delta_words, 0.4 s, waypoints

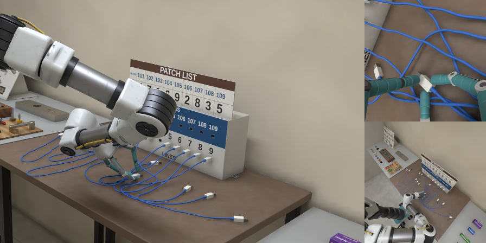R -123 629 1504, 54 71 45, -54 70 -46, 19, tips 0 -16 199, 14 8 200, -13 7 199. Base. Camera 646, 2 28 96, 100 -7 0

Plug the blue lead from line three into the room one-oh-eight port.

R right 3 away 1 tipaway 0 close 6t500526492i469482486m531482486 B500500500
